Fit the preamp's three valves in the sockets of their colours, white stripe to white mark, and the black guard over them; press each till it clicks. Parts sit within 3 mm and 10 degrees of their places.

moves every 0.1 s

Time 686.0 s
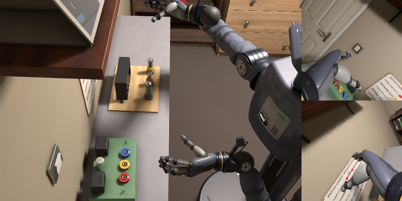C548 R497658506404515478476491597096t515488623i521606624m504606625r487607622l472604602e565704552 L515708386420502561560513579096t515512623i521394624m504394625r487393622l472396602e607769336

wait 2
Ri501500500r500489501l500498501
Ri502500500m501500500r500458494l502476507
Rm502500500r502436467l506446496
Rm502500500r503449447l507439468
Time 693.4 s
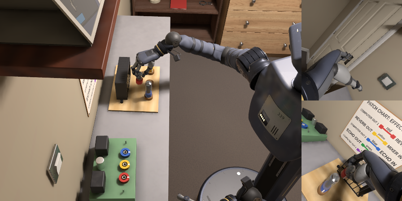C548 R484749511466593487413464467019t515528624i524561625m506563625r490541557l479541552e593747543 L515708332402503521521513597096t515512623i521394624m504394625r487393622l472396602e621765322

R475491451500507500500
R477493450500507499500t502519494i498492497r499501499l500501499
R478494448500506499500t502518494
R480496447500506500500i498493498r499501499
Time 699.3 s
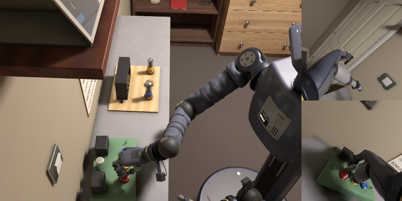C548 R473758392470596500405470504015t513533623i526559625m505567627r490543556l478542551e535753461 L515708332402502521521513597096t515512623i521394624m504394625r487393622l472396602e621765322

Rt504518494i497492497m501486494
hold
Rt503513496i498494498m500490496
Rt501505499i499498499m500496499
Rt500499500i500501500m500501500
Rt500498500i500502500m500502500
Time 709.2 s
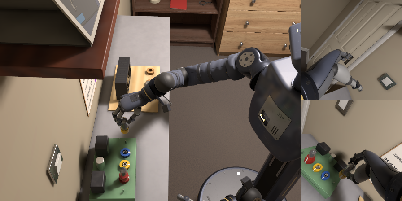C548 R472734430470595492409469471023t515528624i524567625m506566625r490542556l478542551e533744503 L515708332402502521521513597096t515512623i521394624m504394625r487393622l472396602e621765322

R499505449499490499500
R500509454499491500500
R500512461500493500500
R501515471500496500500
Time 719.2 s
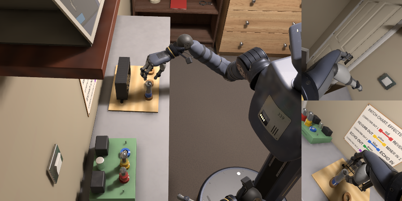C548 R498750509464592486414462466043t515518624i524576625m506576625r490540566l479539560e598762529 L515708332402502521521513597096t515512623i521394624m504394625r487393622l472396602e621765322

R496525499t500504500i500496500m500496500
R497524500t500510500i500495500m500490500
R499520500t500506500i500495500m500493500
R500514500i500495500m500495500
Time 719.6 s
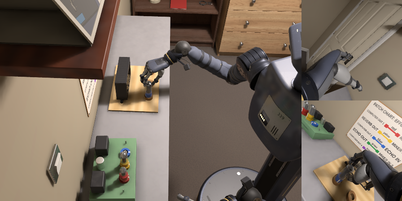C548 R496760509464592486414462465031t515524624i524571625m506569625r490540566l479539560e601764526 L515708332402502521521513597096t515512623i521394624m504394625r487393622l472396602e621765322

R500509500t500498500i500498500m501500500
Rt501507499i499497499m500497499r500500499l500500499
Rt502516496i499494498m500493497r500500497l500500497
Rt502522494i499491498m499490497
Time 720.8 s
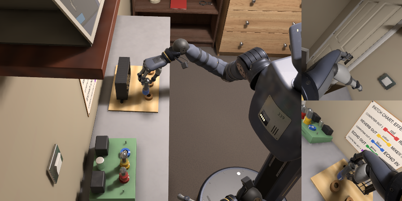C548 R492752504465593487414463466027t515526624i524569625m506567625r490541558l479540553e593761530 L515708332402502521521513597096t515512623i521394624m504394625r487393622l472396602e621765322

R475480465500504499500e458492502
R474482461500505499500t501518495i499492498r500501499l500501499e454492498
R474483458500505499500t502520494i499491498m500491497l500501499e453490495
R476484455500505499500r500501499e452489491
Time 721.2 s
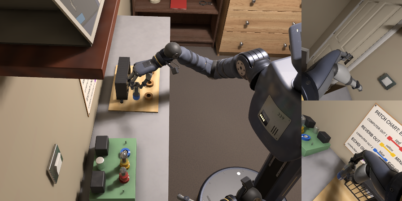C548 R483745491466594489411465471027t515526624i524569625m506567625r490542557l478541552e574757530 L515708332402502521521513597096t515512623i521394624m504394625r487393622l472396602e621765322

R478485453500505500500r499501499e452490484
R480487452500504500500e454492477
R482488451500504499500e456494469
R486490450500504499500
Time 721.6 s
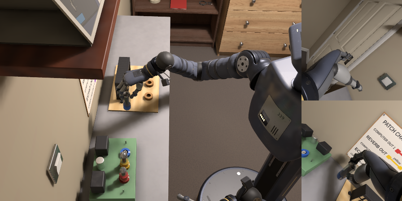C548 R472738468467594492408466478027t515526624i524569625m506567625r490542556l478541551e553753520 L515708332402502521521513597096t515512623i521394624m504394625r487393622l472396602e621765322

R489490448500504499500
R492492448500504499500
R495493448500505499500
R499496449500505499500
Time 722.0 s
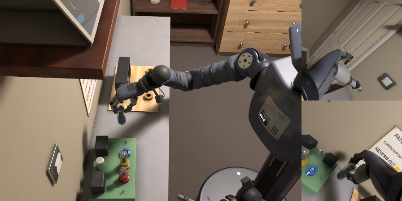C548 R468735446469595495406468485027t515526624i524569625m506567625r489542556l478541551e539752502 L515708332402502521521513597096t515512623i521394624m504394625r487393622l472396602e621765322

R503498451500504499500
R507501455500503500500
R509505461500503500500
R509511470
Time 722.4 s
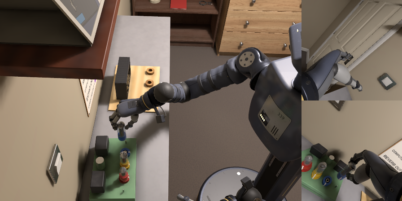C548 R469735428469595496406469489027t515526624i524569625m506567625r489542556l478542551e533751485 L515708332402502521521513597096t515512623i521394624m504394625r487393622l472396602e621765322

R508514479
R505511490
R502505497500500500500
R500501500
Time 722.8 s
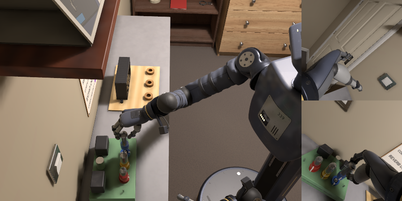C548 R472740421469595497405469490027t515526624i524569625m506567625r489542556l478541551e535754481 L515708332402502521521513597096t515512623i521394624m504394625r487393622l472396602e621765322

hold
hold
R500504501
R500509502500501500500
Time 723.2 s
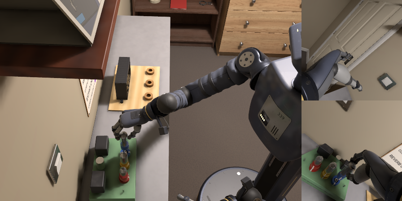C548 R472741421469595497405469491027t515526624i524569625m506567625r489542556l478542551e535754481 L515708332402502521521513597096t515512623i521394624m504394625r487393622l472396602e621765322

R500514502500501501500
R500516502500501501500
R500515501
R500513500
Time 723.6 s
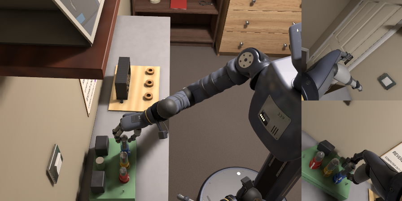C548 R472747421469595497405469492027t515526624i524569625m506567625r489542556l478542551e538757484 L515708332402502521521513597096t515512623i521394624m504394625r487393622l472396602e621765322

R500510500
R501507500
R501503500t501520494i499491498m499491497r500501500
hold
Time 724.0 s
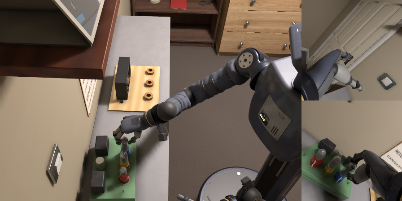C548 R472750421469595497405468492027t515526624i524569625m506567625r489543556l478542551e540758484 L515708332402502521521513597096t515512623i521394624m504394625r487393622l472396602e621765322

hold
R500502500t502529489i498486496m500486494
R500505500t504535485i498483495m500483493
R500509500t504537484i498481494m500482492
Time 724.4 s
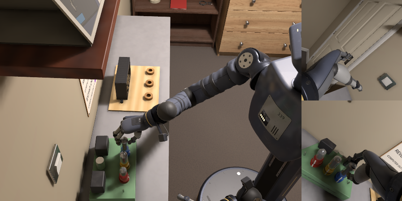C548 R472751421468595497406468492025t514528623i524569625m506567625r490543556l478542551e540759485 L515708332402502521521513597096t515512623i521394624m504394625r487393622l472396602e621765322

R500513500m499481492
R500518500
R499522500t504535485i496480494e506505507
R497523500
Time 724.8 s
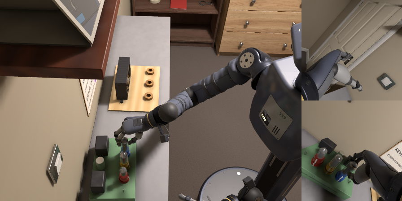C548 R473752421467594496406466492023t514531622i525571625m504569625r490543556l478542551e541760486 L516708332402502521521513597096t515512623i521394624m504394625r487393622l472396602e622765322

R497523500
R496523500
hold
hold
R495515500t505526490i496480494m502481493
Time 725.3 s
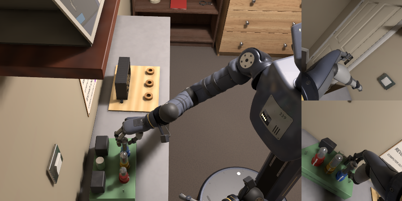C548 R473753421467594496406466492023t514533621i525572626m504569625r490543556l478542551e542760486 L516707332402502521521514597096t515512623i521394624m504394625r487393622l472396602e622765322

R495508500t504523492i497481495m502483494
R496501500t504520494i497482496m502484495
R496495500t503520494i497484496m501485495
R497495500t503520494i496486497m501487495
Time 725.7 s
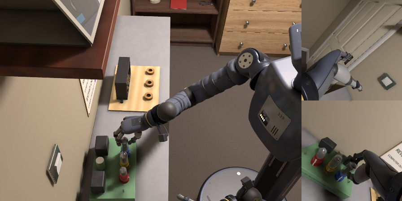C548 R472752422470595498405470492024t514528623i526569626m505567626r490543556l478542551e540759485 L515708332402502521521513597096t515512623i521394624m504394625r487393622l472396602e621765322

Rt503521494i497488497m500489495
R499496500t502521494i497490497m500490496
Rt502520494
Rt502515496i498492498m501493497
R499497500t501505499i500497500m500498499
Rt500499500i500501500m500501500
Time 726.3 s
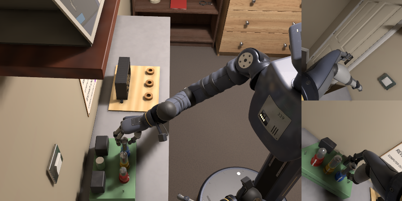C548 R472751422470595498405470492027t515527624i525570626m505567626r490543556l478542551e540758485 L515708332402502521521513597096t515512623i521394624m504394625r487393622l472396602e621765322

Rt500498500i500502500m500502500
Rt500498500i500503500m500503500
Rt500497500i500504500m500504500
Rt501493500i499505500m500508500r500498503l500499501
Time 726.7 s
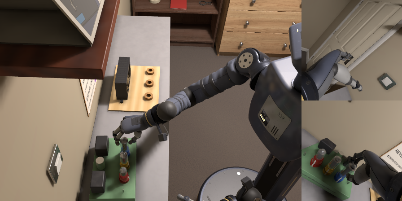C548 R472751422469595497405469492034t514523624i525574626m505571626r490543556l478541551e540758485 L515708332402502521521513597096t515512623i521394624m504394625r487393622l472396602e621765322

Rt501493500m501506499r500499503l501498506
Rt500495500r500498507
Rt500499500r500500504l500499503
Rr500500502l500500502
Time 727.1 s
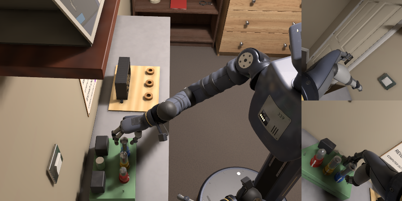C548 R472751422469595497405468492044t515517624i524577626m506576625r490541562l478539557e540758485 L515708332402502521521513597096t515512623i521394624m504394625r487393622l472396602e621765322

R500501500i500499499r500500502l500500502
hold
R500501500r500500502
Rr500500502l501500501
R500495500
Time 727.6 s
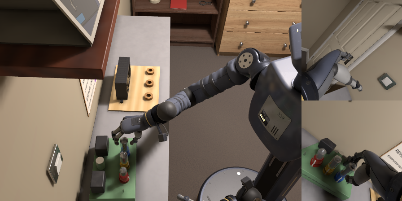C548 R472751422469595497405468492043t515518624i524576625m506576625r490541565l478539559e540759485 L515708332402502521521513597096t515512623i521394624m504394625r487393622l472396602e621765322

R500489500
R500480501r500499501
R500476504
R500478514499501500500
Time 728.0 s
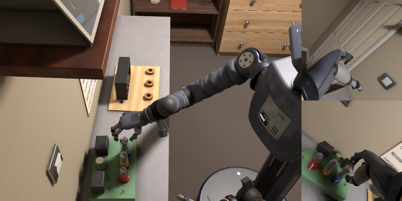C548 R472745422468595497405468492043t515518624i524576625m506576625r490541566l479539559e537756483 L515708332402502521521513597096t515512623i521394624m504394625r487393622l472396602e621765322

R498482526498501499500t500495500i500505500m500504500
R497487538497501498500t500487500i500513500m500513500
R496491547497501498500t500486500i500514500m500513500e505497534
R496493551496501497500e508497538
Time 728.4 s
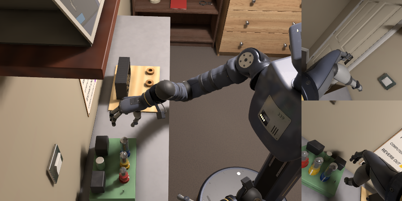C548 R471738437470595494405470495064t515508624i524587625m506587625r490540566l479539559e537754493 L515708332402502521521513597096t515512623i521394624m504394625r487393622l472396602e621765322

R496493552495501497500
R496495552495501497500
R496497552496501497500
R495498552496502498500
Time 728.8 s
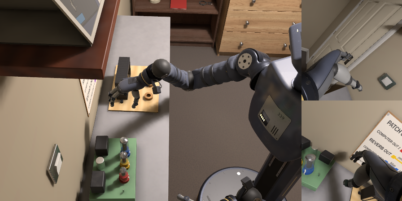C548 R469736459474596488403474498072t515503624i524590625m506590625r490540566l479539559e543753508 L515708332402502521521513597096t515512623i521394624m504394625r487393622l472396602e621765322

R495498553496502498500
R496499553496501497500
R496500553496501497500
R495500552495502497500
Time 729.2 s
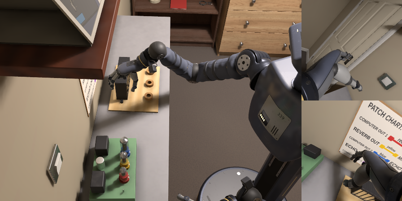C548 R468735482478596482403477501072t515503624i524590625m506590625r490540566l479539559e551752519 L515708332402502521521513597096t515512623i521394624m504394625r487393622l472396602e621765322

R495501552495502497500
R496503552496502498500
R496504553496502498500
R496505551496501497500
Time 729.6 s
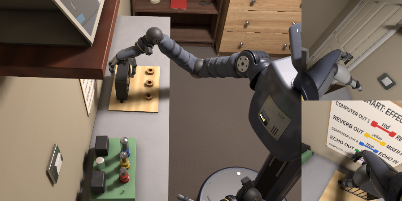C548 R466736504481595475402481505072t515503624i524590625m506590625r490540566l479539559e556751526 L515708332402502521521513597096t515512623i521394624m504394625r487393622l472396602e621765322

R496507549496501497500
R497510543497501498500
R497511537498501499500
R498514529499501499500
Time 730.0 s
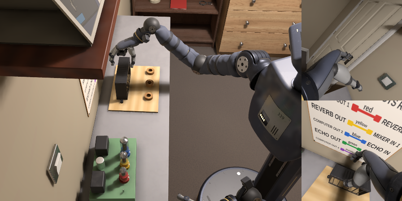C548 R465740523483594470401485507072t515503624i524590625m506590625r490540566l479539559e558749529 L515708332402502521521513597096t515512623i521394624m504394625r487393622l472396602e621765322

R499516521
R499511511
R499505504
hold
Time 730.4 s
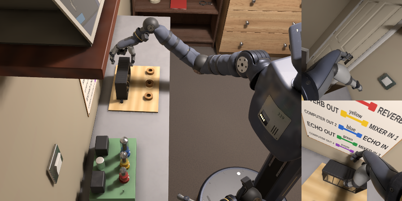C548 R464745529484594470401485508072t515503624i524590625m506590625r490540566l479539559e559749530 L515708332402502521521513597096t515512623i521394624m504394625r487393622l472396602e621765322

hold
hold
R500506499
R500512499t500507500i500494500m500496500
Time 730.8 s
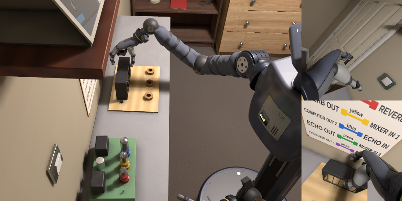C548 R465746529484594470401485508072t515503624i524590625m506590625r490540566l479539559e560750530 L515708332402502521521513597096t515512623i521394624m504394625r487393622l472396602e621765322

R499518499499501500500i500493500m500495500
R499521500t500507500m500495500
R500519500t500506500i500494500m500495500
R500513500i500494500m500495500
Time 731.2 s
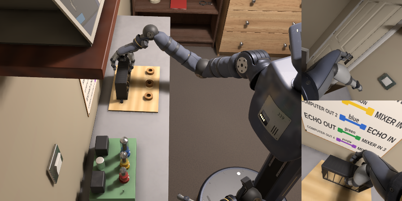C548 R464754529484594470401486509055t515512624i524582625m506583625r490540566l479539559e562753527 L515708332402502521521513597096t515512623i521394624m504394625r487393622l472396602e621765322

R500507499t500505500i500494500m500495500
R500503499t500499500i500495500m500495500
Ri499500500m500495500
Rt500501500i499500500m501500500
Rt501522497i499492499m500493498r500500498l500500499
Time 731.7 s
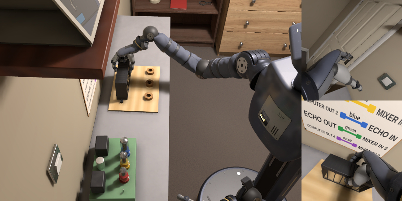C548 R464756529484594470401485509053t515511624i524580625m506579625r490540566l479539559e563754527 L515708332402502521521513597096t515512623i521394624m504394625r487393622l472396602e621765322

Rt503540490i499481497m500484495r500500497l500500497
Rt505550482i498474494m499476492
R500498500m499476492r500500497
R500495500t505549481i497472493m499474491r500500497l501501498
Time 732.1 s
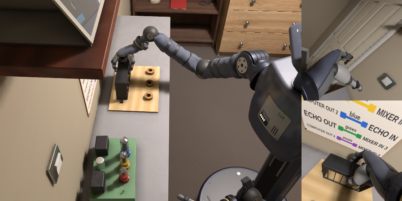C548 R464756529484594470401486509048t515515624i524578625m506578625r490540563l479539557e563754527 L515708332402502521521513597096t515512623i521394624m504394625r487393622l472396602e621765322

R500491499l501501498
R500482494i498473493r500500497l501501498
R501474486t505550480m499476492l500500498
R503469476500499500500r500501497l500500498
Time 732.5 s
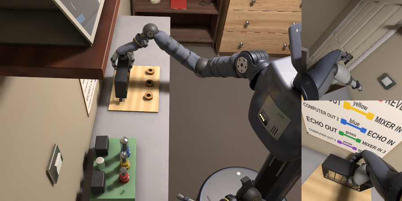C548 R464749526484594470401486509047t514515624i524577625m506577625r490540560l479540554e561752528 L515708332402502521521513597096t515512623i521394624m504394625r487393622l472396602e621765322

R503468466
R503469459t506550480r500501498l500501498e485494494
R503470455500499500500e483494492
R504472453e481493492
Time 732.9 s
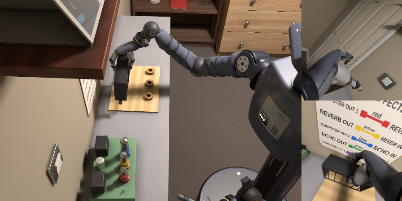C548 R465736509484594470401486507047t514515624i524577625m505577625r490541557l478541552e555749526 L515708332402502521521513597096t515512623i521394624m504394625r487393622l472396602e621765322

R504474453500499499500r500501499l500501499
R504475452
R503475451500499500500
R504477450r499501499
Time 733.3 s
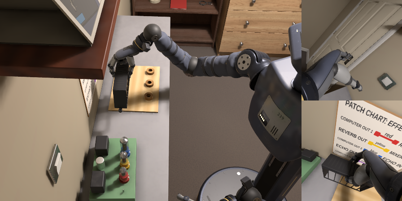C548 R467726488485594470401487506047t514515624i524577625m505577625r490542556l478542551e546745522 L515708332402502521521513597096t515512623i521394624m504394625r487393622l472396602e621765322

R504477450499499500500
R504478450499498500500
R503479450
R504481449
